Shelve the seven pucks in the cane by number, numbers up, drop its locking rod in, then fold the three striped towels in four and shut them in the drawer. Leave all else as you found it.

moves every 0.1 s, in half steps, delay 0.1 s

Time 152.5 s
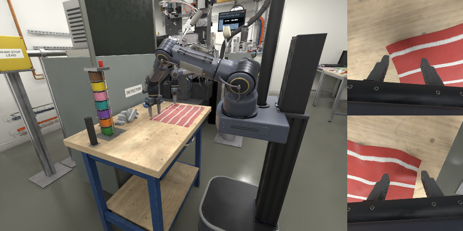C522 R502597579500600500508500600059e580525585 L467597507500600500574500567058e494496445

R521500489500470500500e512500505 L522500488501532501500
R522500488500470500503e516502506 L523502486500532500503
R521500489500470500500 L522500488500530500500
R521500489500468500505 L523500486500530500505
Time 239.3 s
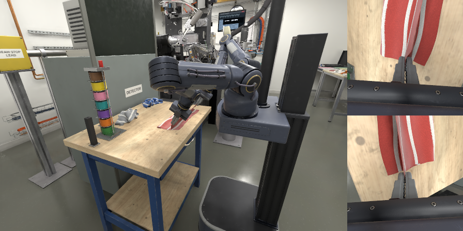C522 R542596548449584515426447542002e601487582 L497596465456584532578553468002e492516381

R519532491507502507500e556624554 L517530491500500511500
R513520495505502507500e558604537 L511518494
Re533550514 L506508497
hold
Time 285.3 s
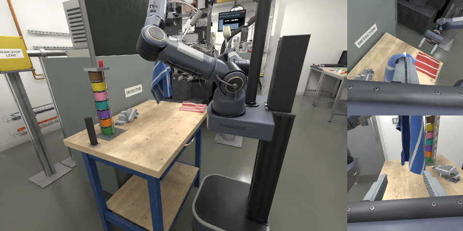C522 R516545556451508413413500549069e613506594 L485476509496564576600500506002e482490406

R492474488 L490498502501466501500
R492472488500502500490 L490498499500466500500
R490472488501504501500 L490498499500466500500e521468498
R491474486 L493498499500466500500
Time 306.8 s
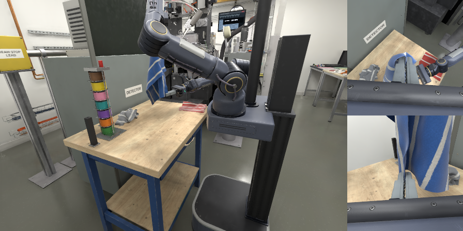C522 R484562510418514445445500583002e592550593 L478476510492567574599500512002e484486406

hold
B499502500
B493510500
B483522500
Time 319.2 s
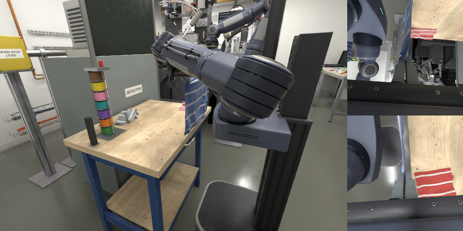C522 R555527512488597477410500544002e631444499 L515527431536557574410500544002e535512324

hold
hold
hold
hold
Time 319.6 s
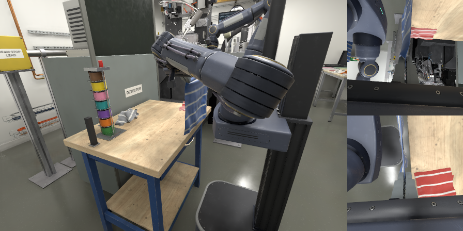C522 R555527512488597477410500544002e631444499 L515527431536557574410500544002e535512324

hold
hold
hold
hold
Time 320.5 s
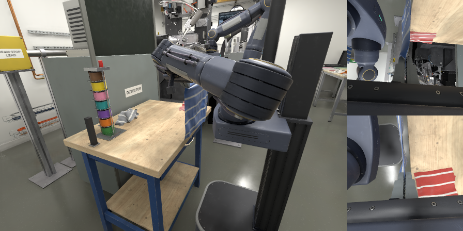C522 R554535513489597478410500544002e628443503 L514535431536559572410500544002e535514324

R488564510 L486564506492500506500e483516504
R484562512504500498500 L479562508492498506500
R472556518504500498500 L468556514490500505500
R461548521 L458546519
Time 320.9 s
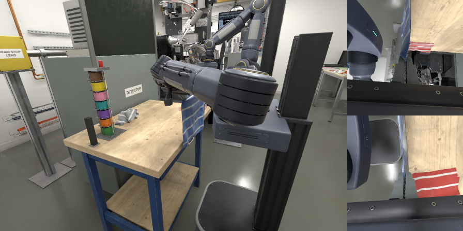C522 R551549515492598481410501544002e620444517 L511549433535563570410500544002e531517325

R454538526503500500500 L450538522493500505500e447502525
R450532528 L446532524493500505500e445504528
R447528528504500501500 L446526524493500505500e446504529
R446526529 L443524524495500506500e449502532
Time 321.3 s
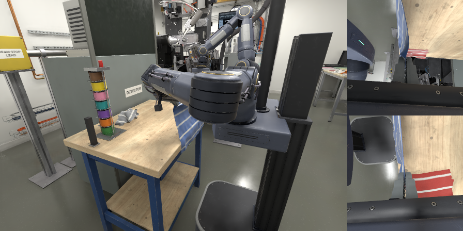C522 R540557520492598482410501544002e608450534 L500557439534566567411501545002e519518330

R449524529503500500500 L443524524495498506500e453508530
R449524529 L442524525e453508533
R448522531503500500500 L442522525494500503500e451506539
R448522531 L444522525493500505500
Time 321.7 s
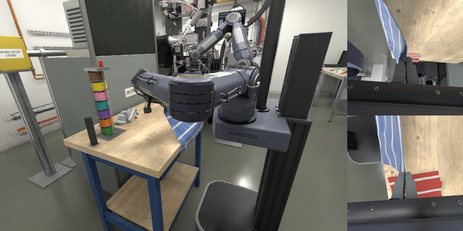C522 R528562526492598483410501544002e596457544 L488562445533568565410501544002e509520337

R449520529 L444520525495500506500
R450520528501502501500 L446518524495498506500
R452516526503502503500 L447514522e469508531
R454514526504500504500 L449512521497498506500e470512532
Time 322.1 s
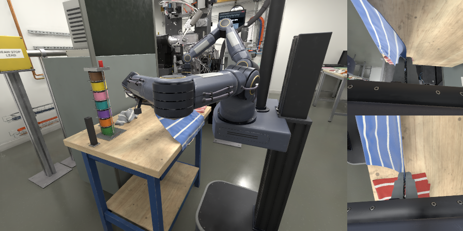C522 R516567531492598484410500544002e586463549 L476566451531571563410500544002e499521346

R453512527 L450512522496498507500e470504535
R453510527502502504500 L450510522496496507500e473504532
R453510527503502506500 L447508522496496507500
R454510526 L449510521497496506500
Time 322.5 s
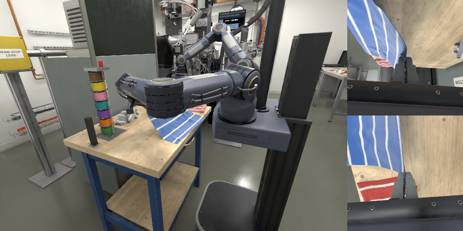C522 R504569537489598486411496545002e577470552 L464569457527573563409498542002e492524354

R453512527502500504500 L447510522497496506500
R456510527502502504500 L451508520496498507500
R475506518503502503500 L471504511497498506500
L490500502
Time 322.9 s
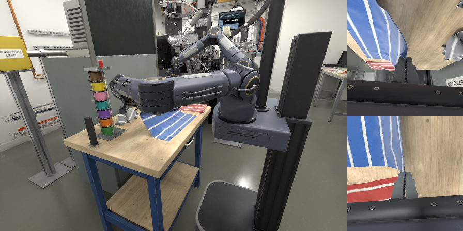C522 R495572542487598487411494545002e571475554 L455571461524574563409496541002e488524361

R503498503
hold
hold
hold
hold
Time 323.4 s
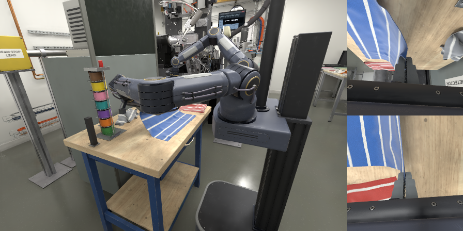C522 R495572542487598488411494545002e571475554 L455571461524574563409495540002e488524361

R512512492505504507500e500502500 L498510490502498507500e508512488
R519522482508506512500e515488495 L502522483503496511500e516518474
R527522476508508515500 L509522478503494514500e523514466
R533518476508508515500 L516518477503492514500
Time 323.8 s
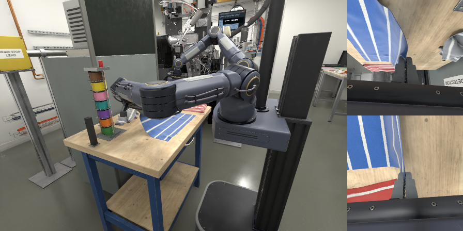C522 R497575539481598491413487547002e572473553 L456574460519573565408490538002e489526358

R539514476508506515500 L523512475505492513500
R546512474508506515500 L531510472503492511500
R548510474508506512500 L534510472503492511500
R547512475508506512500e502476474 L534512472503492511500e541502456
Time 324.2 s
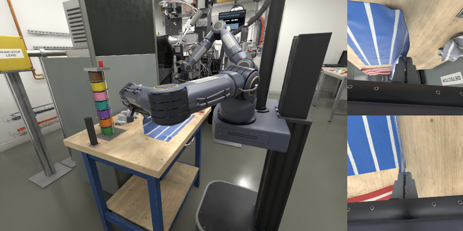C522 R505578534470595498417475550002e576466548 L462578455510572569407482532002e496527349

R540514480506504511500e482464446 L531514475503494511500
R533516484505502510500e461460418 L526514480500494511500
R535516483e471476440 L522516479499494510500
R535518486503502503500e494504500 L518514484500494508500
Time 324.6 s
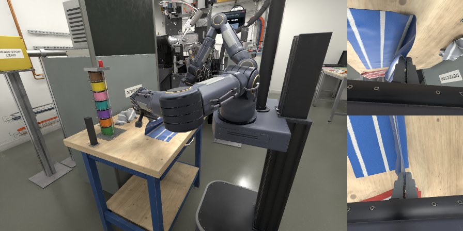C522 R513581528462593503421466550002e571458533 L469581450501570571407474527002e505527340

R527516492504504504500e510522542 L515512487499494507500
R518514495505504507500e515528552 L515512487499496507500
R524518492503502508500e512536555 L518518484500496508500
R531526487505502510500e510550566 L522524479499494510500
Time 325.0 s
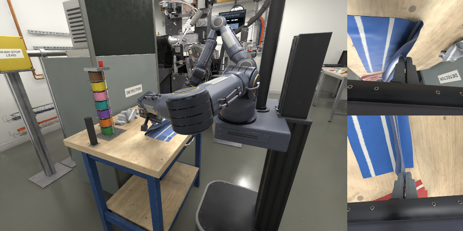C522 R517585526458591506423461550002e574463543 L473585447496569572407470523002e510528337

R529526486505504510500e504558566 L525526479499492510500
R525526490505504507500 L522526482499494510500
R522526491504502504500 L516526482499496507500
R521526492504502504500 L514526485497496506500
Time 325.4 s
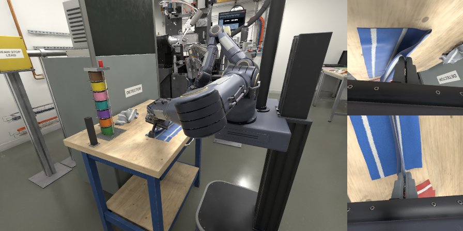C522 R522591523454588509426456550002e573474554 L478591444489568572408465519002e514528333

R521528492506502503500 L512526487497496506500
R520528494506502503500 L514526488497498506500
R521528495504502504500 L512528487499498507500
R522528493503502503500 L514528485498496509500e517516491
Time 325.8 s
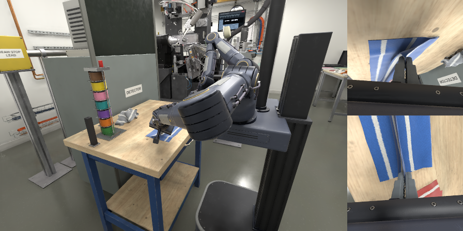C522 R525596521452587512427452549002e569482558 L481596443486568572409463518002e516528332

R518522495504502501500 L511520488
hold
hold
hold
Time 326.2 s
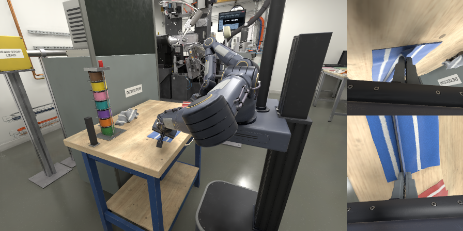C522 R527600520451586514428450548002e567489561 L483599442484568571409461516002e518531331

R507502501503500503500 L504500490502496504500
R507502501503498506500 L511500488503492506500
R507500501505498507500 L514500488505490507500
R506500503505500507500 L512498487505490507500
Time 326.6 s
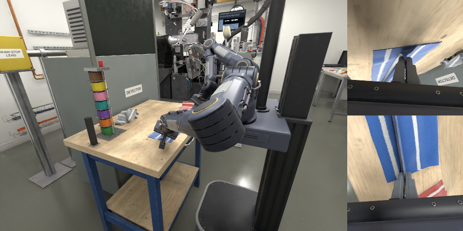C522 R527600520448584515429448547002e566491561 L485599441480566573409459512002e521533330

R506502503505500510500e505532518 L512498487506490505500
R507502501505498510500e518548530 L512498487506490505500
R507504495505496507500e556594557 L514498488506488505500
R506502500505498507500e595630571 L514498488505490507500
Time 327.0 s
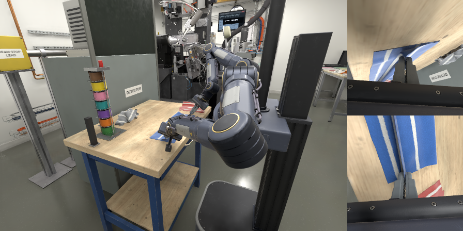C522 R527600519442580516431441543002e572504569 L488599438472560575410456501002e535542326

R505498507e580596546 L508498494503494506500
L501498496
hold
hold
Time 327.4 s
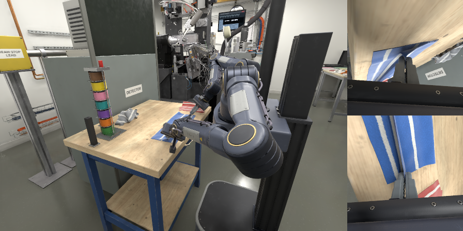C522 R527600519440578517432439542002e582515575 L489599438469558575411455498002e539545325

hold
R502496504 L500496497500504497500
R500492506498500496500 L497492497500510494500
R499490504 L497490500501512493500e430406511
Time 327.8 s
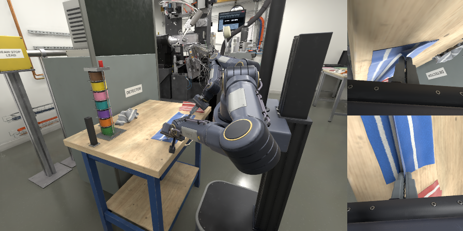C522 R527599520441579516432440542002e582513575 L489598438473558577410457501002e533538325

R499490504498500496500 L496486499501512493500e437410518
R499486504498500493500 L486484495500512492500e478468507
R496480504497500492500 L483480498504516487500e515542498
R495478506495500490500 L487474499506522484500e521566498
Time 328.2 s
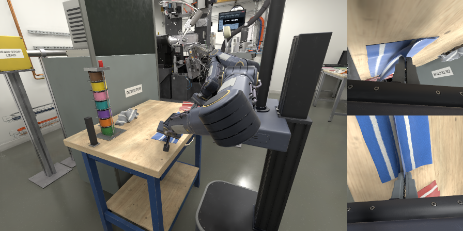C522 R526597520444581515429443543002e582508574 L488596439484559579407464508002e526528327

R493476507494500489500 L490470499508526483500
R493478507495500490500 L490472502506526481500
R493478510497500489500 L489474503506524481500
R492476509495498490500 L487474502506524484500
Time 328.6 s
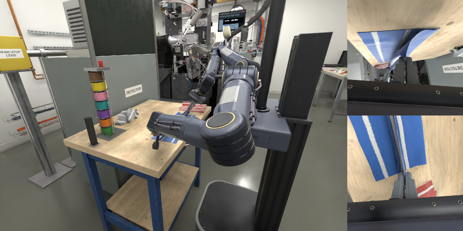C522 R524591522451586511425451544002e583493569 L485589440510554584406478525002e525541329

R490476507495498490500 L486474503506524484500
R488478510495500487500 L483474506509524484500
R484476512494500486500 L478472507511522485500
R479474514494498483500 L473470508516520488500e460530534
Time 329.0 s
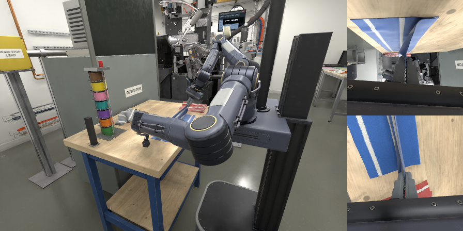C522 R520586524458590507421459545002e583481564 L482584441531545584409487540002e516544335

R475474518494498480500 L472470513522518491500e466542537
R470474518494498480500 L469472513525516493500
R467474518494498480500 L465474514525516493500
R467474518494498480500 L461472516525516493500
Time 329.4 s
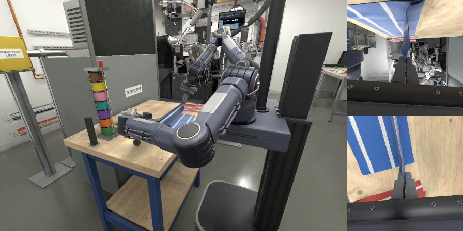C522 R514582527469595503416471545002e582476559 L476579444542529586413486548002e511551341

R467474518494498480500 L463472517527516492500
R467474518494498480500 L465474517527514492500
R467476518492498479500 L467474516525514493500
R478482512495498485500 L476480511518510495500
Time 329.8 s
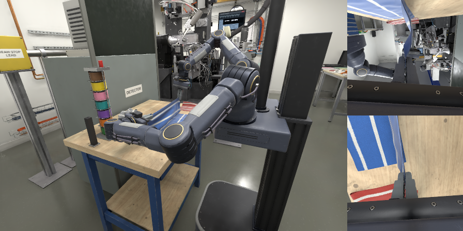C522 R506576531483599498412486545002e579478560 L468573447553509584418481554002e502557352

L490488505
R501496501500500497500 Le498508509
R503498500
L503500500500502500500
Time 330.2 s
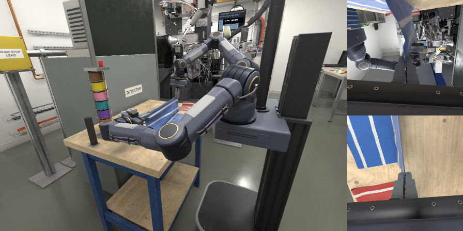C522 R504574532489599496411492545002e576480560 L465571448556503583419479555002e498559358

hold
hold
hold
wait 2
R517502494505498510500 L521502489503502511500
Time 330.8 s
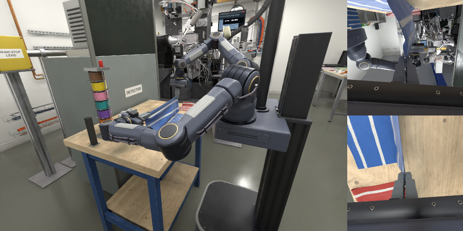C522 R504575532489599496411492545002e575481560 L465571448556503583420480556002e498559359

R532506486508496518500 L543506480507502522500
R540506483509496519500 L554508474507504525500
R540508483509496519500e527474492 L553510472507504525500e537510466
R537512483508496521500 L550512475508504527500e538514470
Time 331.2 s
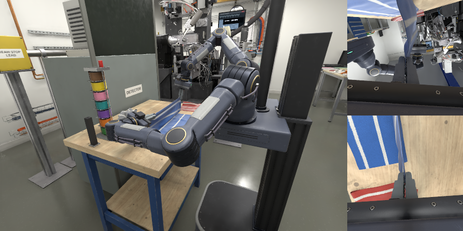C522 R511576528475597503412477541002e581474558 L475573443557509582426463556002e506561351

R537516483508496521500 L549516477507506528500e536512473
R535516486508498518500 L542518478503510530500
R529516486508500515500 L535520483500514530500
R526520489506500514500 L529522486497516530500
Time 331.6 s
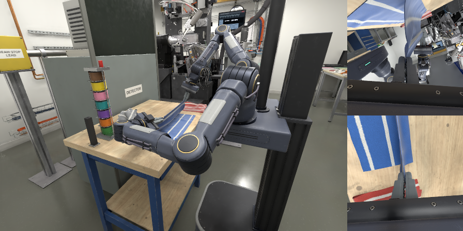C522 R517580525463593507415464538002e584471556 L483577440559517579437449558002e511562347

R525522490506502514500 L526524486497518530500
R524522492506502514500 L525524488496518528500
R521522492506502514500 L521526489494516530500e500494497
R519524491506502517500 L521528489496516531500
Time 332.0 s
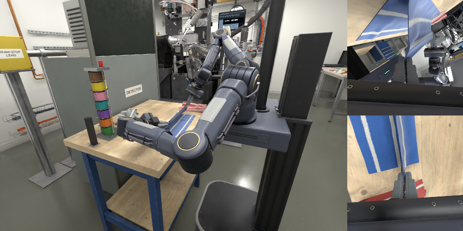C522 R522585523454588511419454537002e583476560 L489582437563532571457438566002e511560345

R518524492505500515500 L519526491497516530500
R515524492505500513500 L518526492494514530500
R514522494 L515526492491512530500
R514524494503502506500 L512528492490510532500
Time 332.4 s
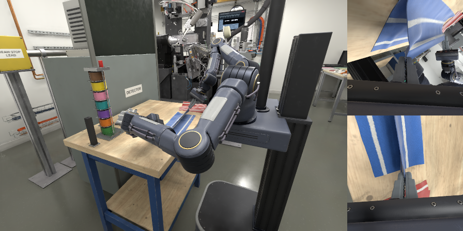C522 R526591521446583514425445536002e580492568 L493589435560551561482434573002e512557343

R513526495503502506500 L514528494490510532500e507492490
R513526495503500506500 L513528495491510533500e508496491
R510526495503500506500 L510526495493510531500
R510526495503500506500 L511526494491510530500
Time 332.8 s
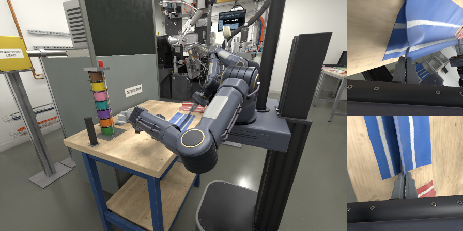C522 R528596520443581516427442535002e579501571 L495595434551566555501436577002e513556341

R510524495503500506500e519580523 L511526494491510530500
R510514498e528564520 L506514497497506519500
Re516528509 L504504498499502507500
L501500499
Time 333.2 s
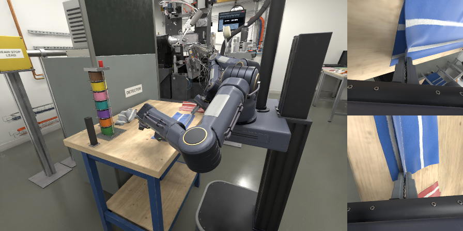C522 R529600519441579517429439534002e581515575 L496599434542576549516440579002e515554339

hold
R500498500500500500520 L501498499500500500520
R501494501 L503494500
R503490500 L503492500
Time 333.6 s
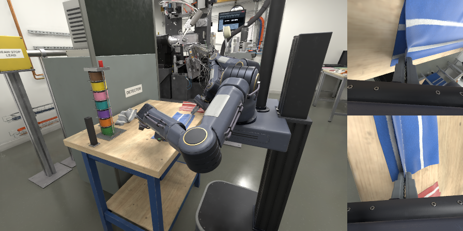C522 R529600519441579517428439534002e581515575 L496599433542576549515440579002e515554339

L501492499
hold
L501498501
hold
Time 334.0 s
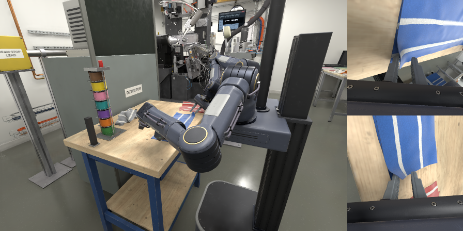C522 R529599519441579517428439534022e581514575 L496598433542576549516441579022e515553339

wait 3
R503498500 L503498497
R511498497494500497500 L501498487
R521498492491500495500 L499498477
R525496488491500492500 L497496473e515498489
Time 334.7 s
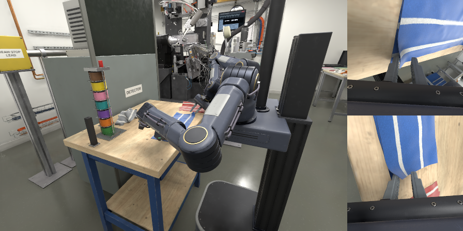C522 R531599518442580515428441536022e583512575 L496598432542576549516441579022e516552338

R525496488490498491500 L497496473e515500489
R525498488490498491500 L497496473e514498491
R525496490490498491500 L498494476499500501500
R515484495492496488500 L498486490498502511500
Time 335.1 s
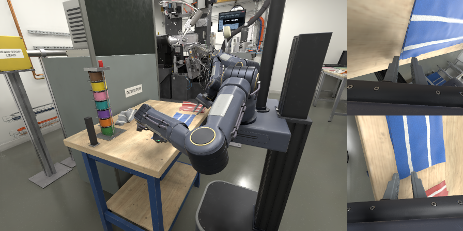C522 R535598516447584509424448539022e586509575 L495598426542576549516440579022e519552336

R504472498496492483500 L497474503495504523500
R499464499499490483500 L498468509494504527500
R500464500498492485500 L499468510495502526500
R500462500498492485500 L498468511495502526500e496478496
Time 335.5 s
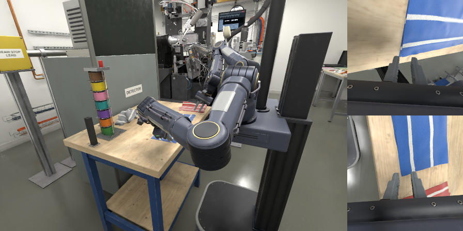C522 R536592515458591504416459536022e586487568 L494592426531584546526447580022e519545333

R501464499499492483500 L498468511495504526500
R500464500499492483500 L498468511495504526500
R500464500498492485500 L499468510495504526500
R501478499 L500480506499502516500
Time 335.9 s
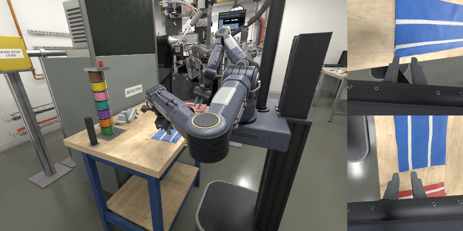C522 R536584515469595501410470531022e587469556 L494586429515590542538456581022e517539333

R503494500 L500492503500500506500
hold
hold
hold
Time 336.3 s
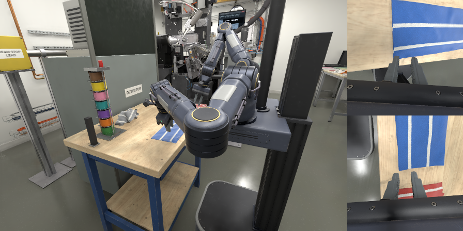C522 R536583515471596500409472530022e587468555 L493584429510590541540458581022e517539333

hold
L503500500
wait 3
R486500495500486494503 L508500515497500503503
R470500489498474490506 L513502531493498505506e464496521
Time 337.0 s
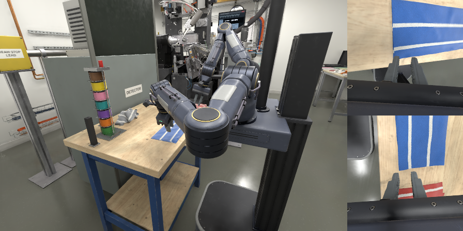C522 R536583515472596499408473529022e586468555 L493584429510591541540458582022e516538334

R463500485498470490500 L514504535492496506500e459496527
R463500485498470490503 L514502535493496507508e460496529
R463500485500470489500 L516502533493498507500e459496533
R464500486500470489503 L514502535493498507503
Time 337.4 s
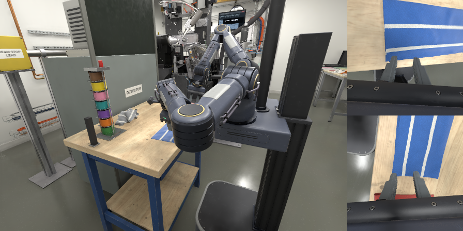C522 R527583512481598493402481508030e579473556 L496585437505593536540465585030e506537340

R464500486498470490500 L514502535495496506500
R464500486498470490503 L516502533495496506503
R465500484498470490500 L516502533492498506500
R464500486498470490503 L514502535492498506503
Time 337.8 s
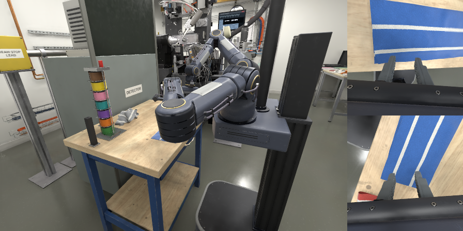C522 R519583509491599489402489485036e571481558 L499586445500595532540471587036e497535350

R465500487500470489500 L513502533495496506500e461502551
R465500487500470489500 L516502533495496506500e463504553
R465500484498470490500 L516504533493498507500e461500560
R467502483498472490505 L516504533493498507505
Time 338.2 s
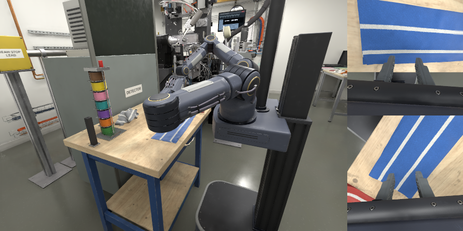C522 R512584507501599487406497466039e564487558 L501587451496596527539477589039e490535358

R470504483498472490500 L514506532495496506500
R472506480498470490503 L514506532492498506503
R473510476498470493500 L514508532492498506500
R473514473496470496503 L513510533493498505503
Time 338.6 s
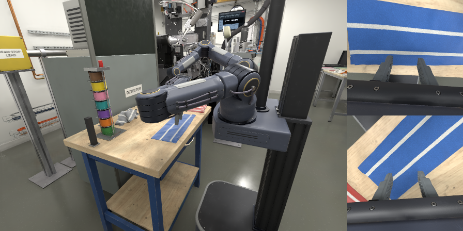C522 R505585503512598487416503446047e554494554 L504588458490597521538484591047e483534373

R475518469494470497500 L514514532493500505500e483510566
R477520466494470497500 L514514532493500505500
R481520464494470497500 L513514531494500503500
R483522463494468497505 L511516529492500503505
